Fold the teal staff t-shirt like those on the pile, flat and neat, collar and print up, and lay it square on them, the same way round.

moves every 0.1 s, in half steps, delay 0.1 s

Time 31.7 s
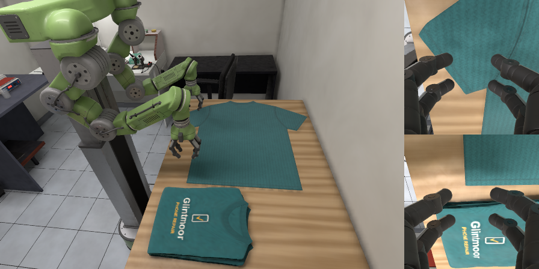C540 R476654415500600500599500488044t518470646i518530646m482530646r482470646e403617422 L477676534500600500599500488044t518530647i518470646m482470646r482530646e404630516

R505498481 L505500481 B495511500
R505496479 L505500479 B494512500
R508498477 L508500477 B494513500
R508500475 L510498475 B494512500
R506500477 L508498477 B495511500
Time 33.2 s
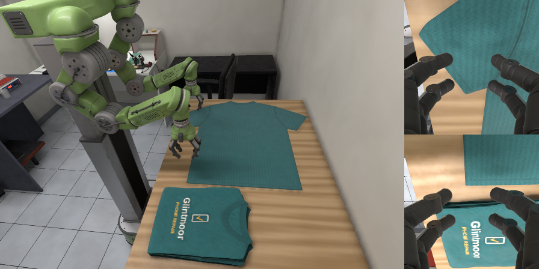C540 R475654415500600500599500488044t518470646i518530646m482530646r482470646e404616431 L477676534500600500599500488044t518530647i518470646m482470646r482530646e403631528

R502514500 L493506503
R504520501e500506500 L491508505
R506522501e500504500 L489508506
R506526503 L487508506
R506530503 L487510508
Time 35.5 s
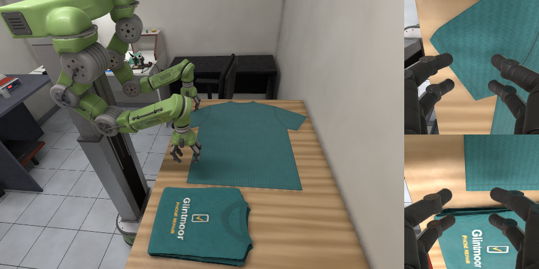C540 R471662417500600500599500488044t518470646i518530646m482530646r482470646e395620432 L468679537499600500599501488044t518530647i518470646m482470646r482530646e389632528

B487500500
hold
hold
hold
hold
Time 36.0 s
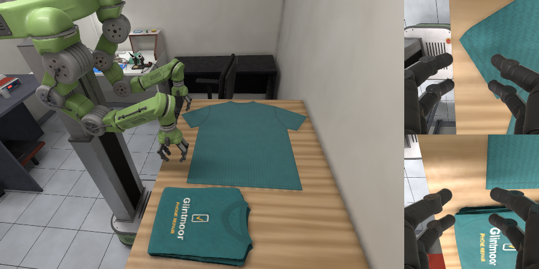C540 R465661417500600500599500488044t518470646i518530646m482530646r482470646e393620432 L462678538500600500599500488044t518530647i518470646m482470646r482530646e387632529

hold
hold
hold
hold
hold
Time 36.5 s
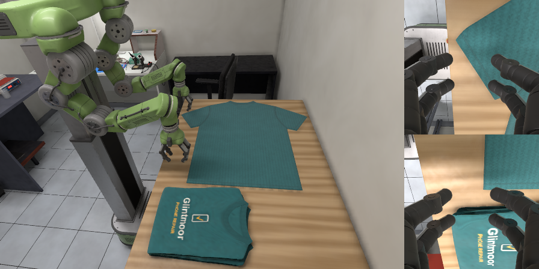C540 R463661417501600500599499488044t518470646i518530646m482530646r482470646e392620432 L460678538500600500599500488044t518530647i518470646m482470646r482530646e387632528

R516510498 L508504501
R522518499 L506506503
R527522498 L504508503
R529526498 L503510505
R529532498 L505510505
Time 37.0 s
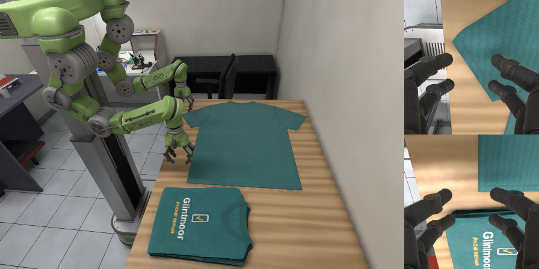C540 R469665417500600500599500488044t518470646i518530646m482530646r482470646e397623431 L463680538500600500599500488044t518530647i518470646m482470646r482530646e388633528

R531536499 L507510505
R531538499 L509512505
R529540498 L511512506
R522542499500502500500 L511512506
R516540498 L507512505
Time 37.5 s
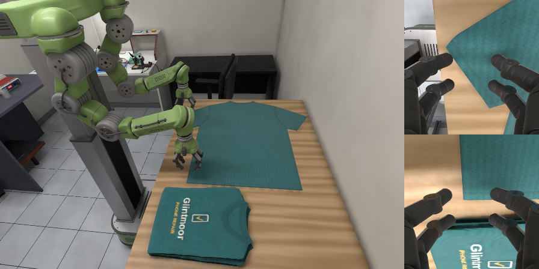C540 R478676417499600500599500488044t518470646i518530646m482530646r482470646e404627430 L465683539500600500599500488044t518530647i518470646m482470646r482530646e391634529

R512538500 L505510505500502500500
R508534499 L506508503
R504530501 L506508503
R502524500 L504506503
R500512500 L502504502
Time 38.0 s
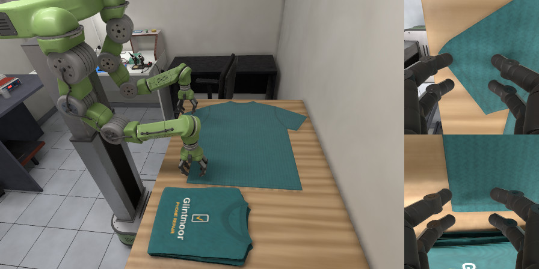C540 R480685417499600500599501487044t518470646i518530646m482530646r482470646e405630430 L467686540500600500599500487044t518530647i518470646m482470646r482530646e393635529

R500502500
hold
hold
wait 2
L496498499
hold
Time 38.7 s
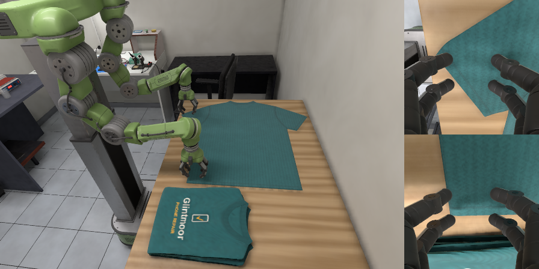C540 R481686417500600500599500487044t518470646i518530646m482530646r482470646e405631430 L468686541500600500599500487044t518530647i518470646m482470646r482530646e392635529

hold
hold
R496504499 L496504501
R496510499 L496510501
R496514499 L496514501
R496514499 L496514501
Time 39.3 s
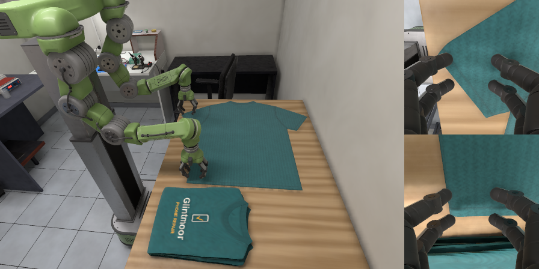C540 R481688416500600500599500487044t518470646i518530646m482530646r482470646e405631430 L467688541500600500599500487044t518530647i518470646m482470646r482530646e392635529

R496516497 L496516501
R496516499 L496518501
R496514499 L496514501
R496510499 L496510501
R496506499 L496506501502500498500
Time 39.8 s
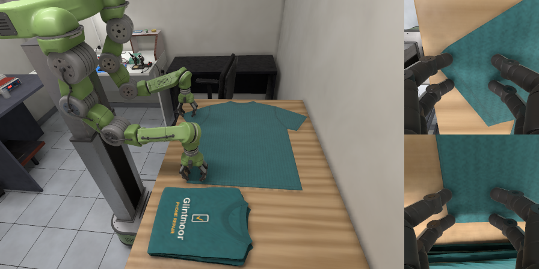C540 R480692416500600500599500487044t518470646i518530646m482530646r482470646e405632430 L466692541499600500599500487044t518530647i518470646m482470646r482530646e391636528

hold
L498500500
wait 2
R498502500m500501501 L498502500
R498504500 L498504500
hold
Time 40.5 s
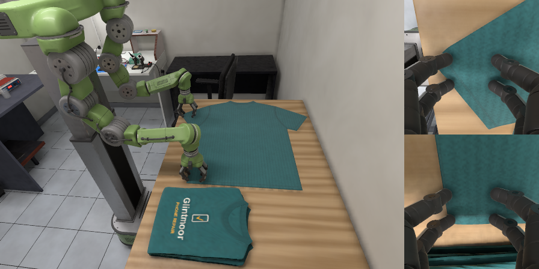C540 R480693416500600500599500487044t518470646i518530646m482530646r482470646e404633430 L466693541500600501599500487044t518530647i518470646m482470646r482530646e391636528

Ri500501501
L498504500m500499501
hold
Rt500503500i500498500m500498500r500502500 Lt500497499i500503500m500502500r500498500
Rt500505500i500495500m500495500r500504500 Lt500494499i500505500m500504500r500495500
Lt500495500m500505500
Rt500505500i500495500m500495500r500504500 Lt500496500i500505500
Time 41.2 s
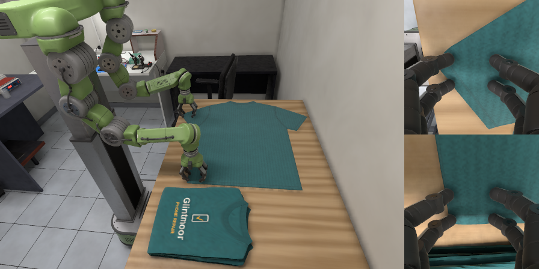C540 R480693416500600500599500487038t518474646i518527647m482528647r482473646e404633430 L466693541500600501599500487037t518526646i518473646m482472646r482528646e391636528

Rt500505500i500495500m500495500r500504500 Lt500496500i500505500m500504500r500495500
Rt500505500i500495500m500495500r500504500 Lt500495500i500505500m500504500
Rt500505500i500495500m500495500r500504500 Li500505500m500504500r500496500
Rt500505500i500495500m500495500r500504500 Lt500496500i500505500r500496500
Rt500505500i500495500m500495500r500504500 Lt500495500i500505500m500504500r500496500
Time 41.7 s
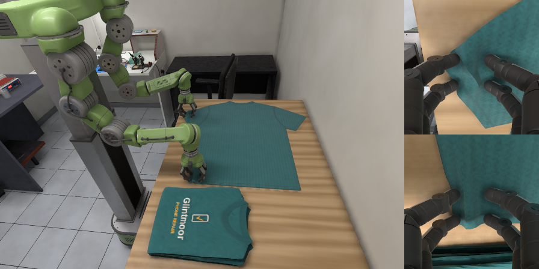C540 R480693416500600500599500487025t518481646i518522646m482522646r482478646e404633430 L466693541500600501599500487025t518521647i518480646m482477646r482523646e391636528

Rt500505500i500495500m500495500r500504500 Li500505500r500496500
Rt500505500i500495500m500495500r500504500 Lt500495500i500505500m500504501r500496500
Rt500505500i500495500m500495500r500504500 Lt500495500i500505500r500496500
Rt500505500i500495500m500495500r500504500 Lt500495500i500505500m500504501r500496500
Rt500505500i500495500m500495500r500504500 Lt500495500i500505500m500504500r500496500
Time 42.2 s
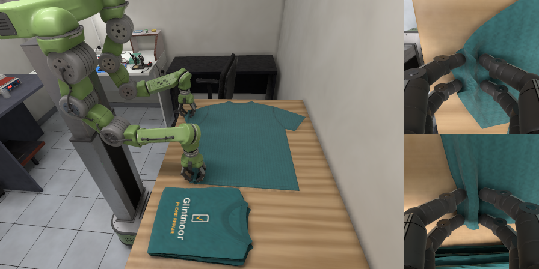C540 R480693416500600500599500487011t518488647i518516646m482516646r482484646e404633430 L466693541500600501599500487012t518514647i518486647m482481646r482518646e391636528

Rt500505500i500495500m500495500r500504500 Lt500495500i500505500m500505500r500496500
Rt500505500i500495500m500495500r500504500 Lt500495500i500505500m500505500r500496500
Rt500506500i500495500m500495500r500504501 Lt500494500i500505500r500496501
Rt500506499i500494500m500495500r500504500 Lt500494500i500505500m500504501r500496501
Rt500507499i500493499m500494500r500505500 Lt500494499i500506499m500504500r500495500
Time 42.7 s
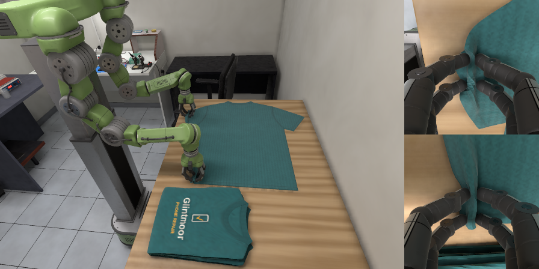C540 R480692416500600500599500487004t518493648i518513648m482511647r482487647e404633430 L467692541500600501599500487002t518509648i518491647m482487646r482513647e391636528

Rt500503499i500498499m500494500r500507499 Lt500499499i500507499m500505500r500494500
Rm500493499 Lt500499499i500503499m500505500r500494500
Rm500492499r500507499 Lm500505500r500494500
Rm500497499r500507499 Lm500505500r500493499
Rr500508499 Lm500506500r500498499
Rt500514493i500482492m500481490r500519490 Lt500497499i500504499m500503499r500496499
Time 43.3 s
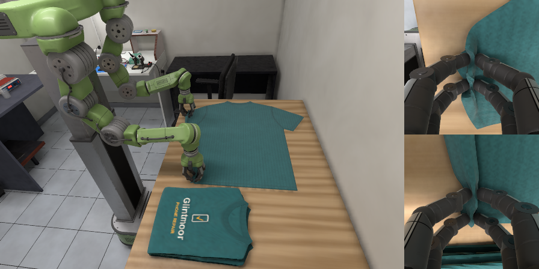C540 R480692416500600500599500487001t518495647i518512647m482509648r482492648e404633430 L466692541500600500599500487002t518509648i518491648m482492648r482510648e391636528

Rt500524486i500467482m500465479r500533479 Lt500486493i500520490m500519490r500480490
Rt500532478i500458470m500455465r500542466 Lt500475486i500534478m500533479r500464478
Rm500456466r500542467 Lt500468479i500543467m500542468r500455466
Rm500456467 Lr500456467
Rr500542468
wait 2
R498498500 L498500500
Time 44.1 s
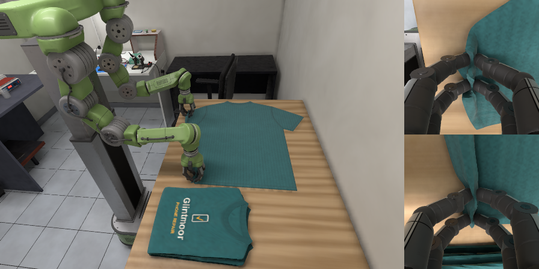C540 R480693416500600500599500487000t518496647i518512646m482508647r482492647e404633430 L466692541500600500599500487000t519508647i518492647m482492647r482509647e391636528

R498494500 L498494500
R498488500 L498488500
R498482502 L498482502
R498482502 L498482502
R498486500 L496486499
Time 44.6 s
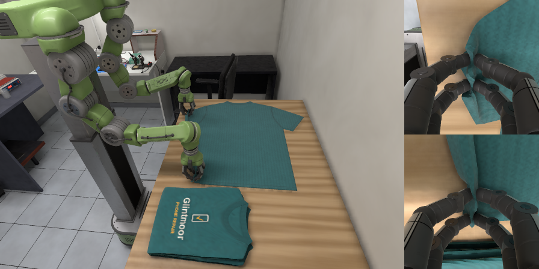C540 R480689416500600500599500487000t518496647i518512646m482508647r482492647e404632430 L466689541500600501599500487000t519508647i518492647m482492647r482509647e391635528

R498492500
hold
hold
hold
hold
B496500500
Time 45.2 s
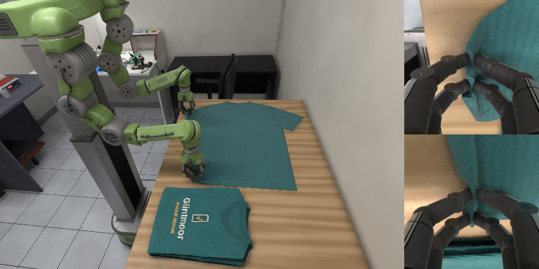C540 R480689416500600500599500487000t518496647i518512646m482508647r482492647e405632430 L466689541500600501599500487000t519508647i518492647m482493647r482509647e391635528

B484500500
L496498501 B469500501
B456501501
B449501501
B449501501
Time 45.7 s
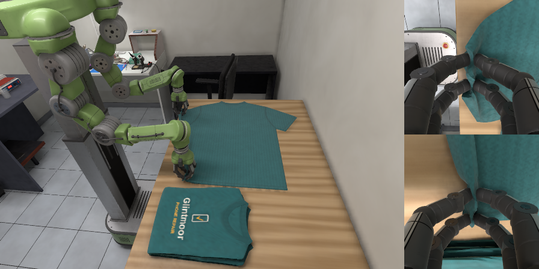C540 R463689418499600500599501488000t518496647i518512646m482508647r482492647e387632432 L449688543500600501599500488000t519508647i518492647m482493647r482509647e373635530

B456501501
B469501501
B487500500
hold
hold
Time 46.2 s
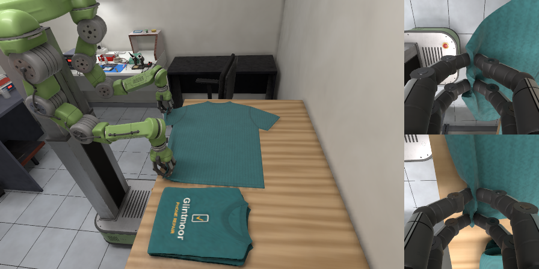C540 R449688420500600500599500488000t518496647i518512646m482508647r482492647e375632434 L435688545501600501599499488000t519508647i518492647m482492647r482509647e361635532

hold
hold
R486494502500500498500
hold
hold
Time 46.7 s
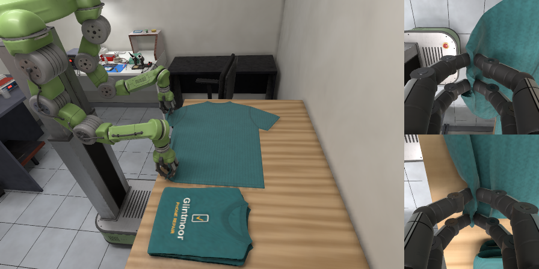C540 R449688420500600500599500488000t518496647i518512646m482508647r482492647e374632434 L435688545500600501599500488000t519508647i518492647m482492647r482509647e360635532

hold
hold
hold
hold
hold
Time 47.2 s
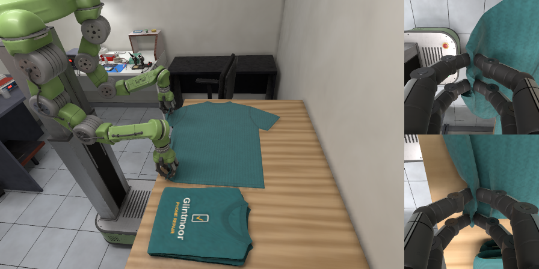C540 R450689420500600500599500488000t518496647i518512646m482508647r482492647e374632434 L436689545500600501599500488000t519508647i518492647m482492647r482509647e360635532

hold
hold
hold
R502496500 L502490500
R502494500500500502500 L502480498
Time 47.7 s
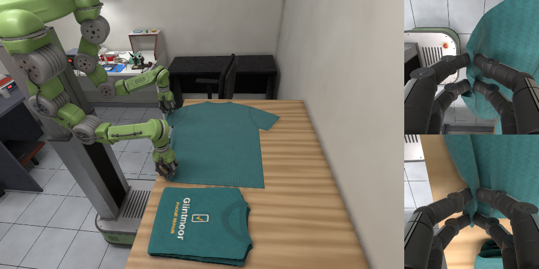C540 R450688420500600500599500488000t518496647i518512646m482508647r482492647e375632434 L436688545500600501599500488000t519508647i518492647m482492647r482509647e360635532

R502492500501500504500 L504472499
R502490500501500504500 L506468499
R502488498501500506500 L508466499
R504490499501500506500 L510464498
R506490499501500506500 L514464498
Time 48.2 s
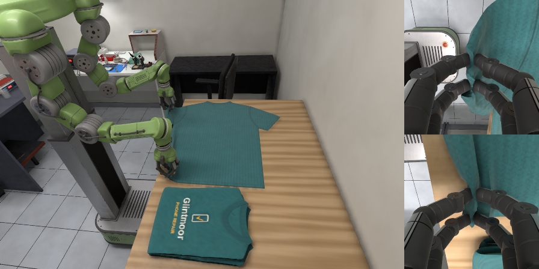C540 R451686420495600501599505488000t518496647i518512646m482508647r482492647e379630433 L438679545500600501599500488000t519508647i518492647m482492647r482509647e364633533

R506488499499500506500 L516464498
R508488499499500506500 L519462497
R506490499501500506500 L521462495
R508490499501500506500 L525462496
R510490498501500506500 L527466496
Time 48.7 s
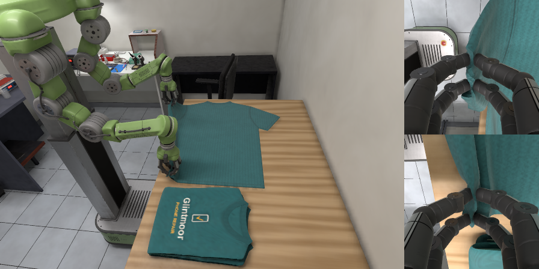C540 R453684420489599501599511488000t518496647i518512646m482508647r482492647e384627432 L444670544500600501599500488000t519508647i518492647m482492647r482509647e371629534

R510490498501500506500e517496496 L529468496e534474503
R510492498501500506500e512502498 L531470497498500500500e532470503
R510494500501500506500 L531474497
R510494500501500508500 L531476497
R508494499501500506500t500531479 L529478496
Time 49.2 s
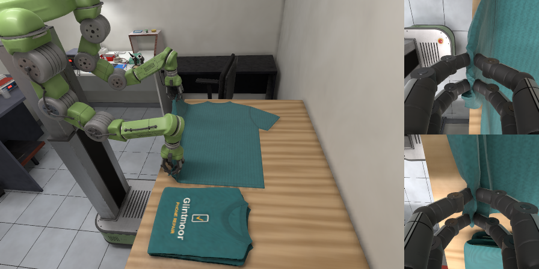C540 R456682419483598502598517488000t518496647i518511646m482508647r482492647e391626431 L453663543500600500599500488000t519508647i518492647m482492647r482509647e380623535

R508494499501500504500 L527482496
R507496497499500504500 L523486497
R507496497 L519488497
R502498500500500502500 L510492498
hold
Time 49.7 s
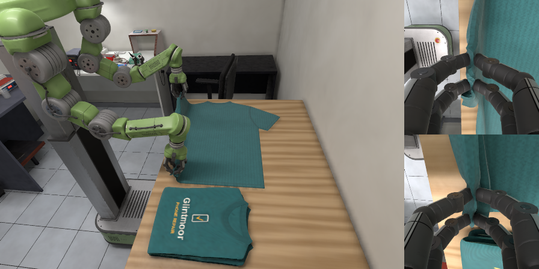C540 R459681419479598502597521488000t518496647i518511646m482508647r482492647e395624430 L459659542500600500599500488000t519508647i518492647m482492647r482509647e386621535

L498498500
hold
R498498500
hold
hold
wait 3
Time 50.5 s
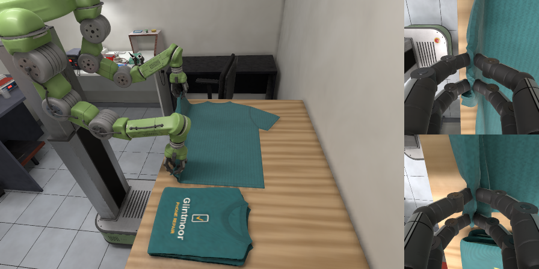C540 R459681419479598502597521488000t518496647i518511646m482508647r482492647e395624430 L459659542500600500599500488000t519508647i518492647m482492647r482509647e386621535

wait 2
R496498499
R494498501 B502500500
R490500500 B504500500
R488500500 B505500500
R486500502 B506500500
R481500503 B508500500
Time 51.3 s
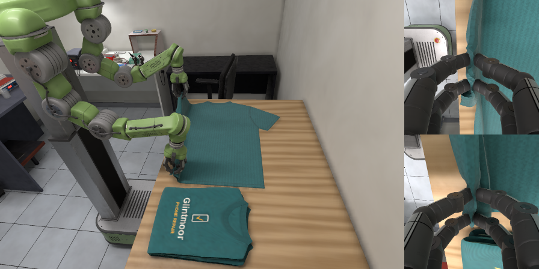C540 R458681419479598502597521488000t518496647i518511646m482508647r482492647e395624430 L461659542500600500599500488000t519508647i518492647m482492647r482509647e388621535

R479498503 B510500500
R477500503 B511500500
R475500502 B512499500
R473498502 B514499500
R469500501 L498498500 B515500500
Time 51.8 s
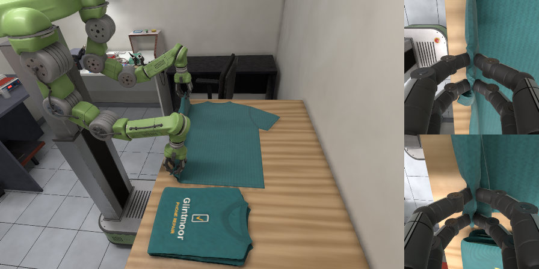C540 R458681419480598502597521488000t518496647i518511646m482508647r482492647e395625430 L468659541500600500599500488000t519508647i518492647m482492647r482509647e394621534

R467500503 B515500500
R467500505 B515500500
R467498505 B516500500
R465498505 B517500500
R465500505 B517499500
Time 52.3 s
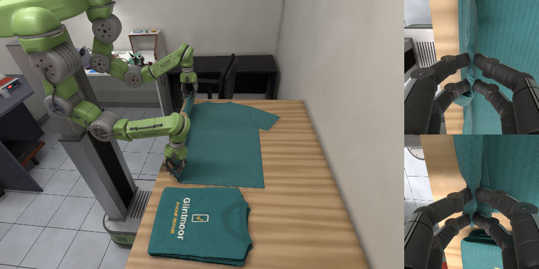C540 R458681419480598502597520488000t518496647i518511646m482508647r482492647e395626431 L475659540500600500599500488000t519508647i518492647m482492647r482509647e403621534

R467500503 B517499500
R465500503 B516500500
R465500505 B516500500
R467498505 B516500500
R467498505 B516499501
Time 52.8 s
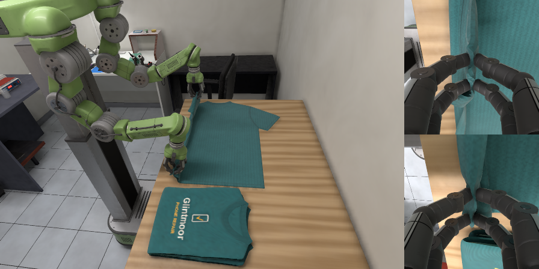C540 R458681419480598502597520488000t518496647i518511646m482508647r482492647e396627431 L484659539500600500599500488000t519508647i518492647m482492647r482509647e411621532

R469500503 B515500501
R471500502 B514500500
R471500502 B513500499
R473500504 B512499500
R477498503 B511500500
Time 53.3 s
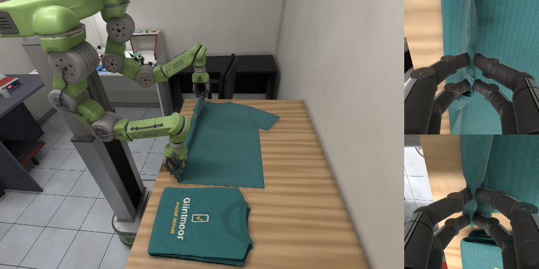C540 R459681419479598502597521488000t518496647i518511646m482508647r482492647e396627432 L492659538500600500599500488000t519508647i518492647m482492647r482509647e419621531

R480498501 B510500500
R482500501 B508500500
R486500502 B507499500
R488498502 B505500500
R490498500 B504500500
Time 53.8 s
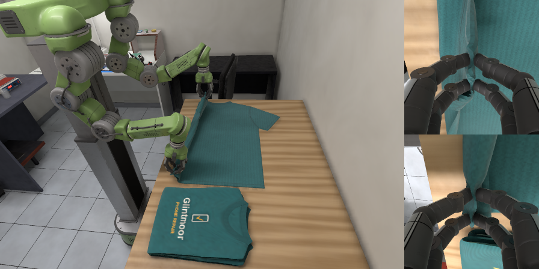C540 R459681419479598502597521488000t518496647i518511646m482508647r482492647e396627432 L496659538500600500599500488000t519508647i518492647m482492647r482509647e423621531

R494500501
hold
hold
hold
hold
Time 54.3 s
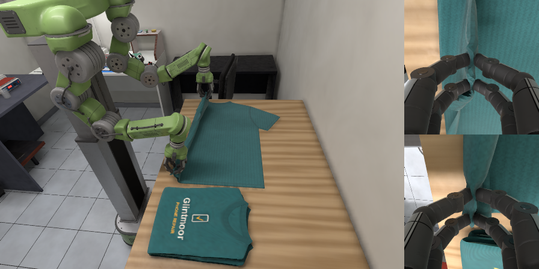C540 R459681419479598502597521488000t518496647i518511646m482508647r482492647e396627432 L496659538500600500599500488000t519508647i518492647m482492647r482509647e423621531

hold
hold
R502498500500500502500 L504504499500500502500
R508498499501500506500 L510508498501500506500
R512500498503500509500 L516512498502500510500
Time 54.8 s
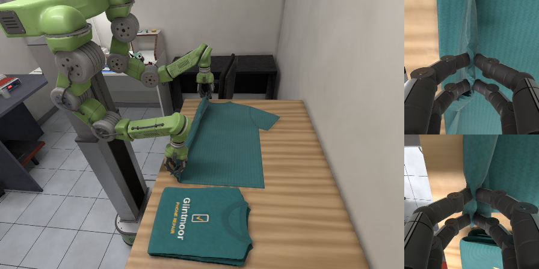C540 R460681419477597503597523488000t518496647i518511646m482508647r482492647e398627431 L497660537498600500599502488000t519508647i518492647m482492647r482509647e426621531

R513502496500500510500e519498497 L521516497502500510500e534482501
R514500498500500512500i500459471e517502496 L523518497500500510500e536478501
R516500498502500512500 L523520497502500512500
R517502496502500514500 L521522497502500514500
R517504496502500514500 L521524495502500514500
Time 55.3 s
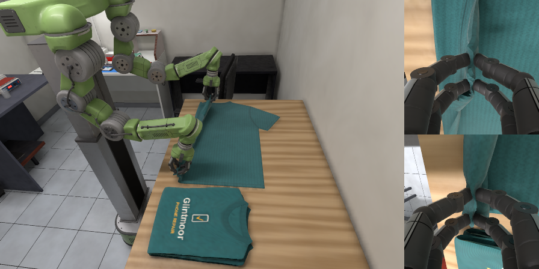C540 R464682419467594504593534488000t518495647i518511646m482508647r482492647e409625430 L503666537485599502598515488000t519508647i518492647m482492647r482509647e436616531

R516504498502500514500 L523526495502500514500
R516504498502500514500 L523530497502500514500
R514506498502500514500 L523530497502500514500
R514506498502500512500 L521530497502500514500
R512508498502500512500 L518530499502500514500
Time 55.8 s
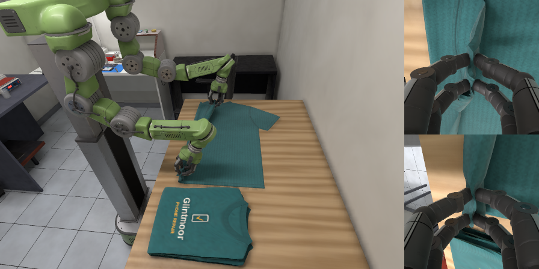C540 R468683418454589505588546489000t518495647i518511646m482508647r482492647e421619427 L509674536471596503595529488000t519508647i518492647m482492647r482508647e450614531

R510508498502500514500i500459472 L514532498502500514500
R508510499502500514500 L512530498502500512500
R508508499502500512500 L512528498502502512500
R506508499502500510500 L510528498502500512500e547480497
R504508499501500508500 L508524499502500510500
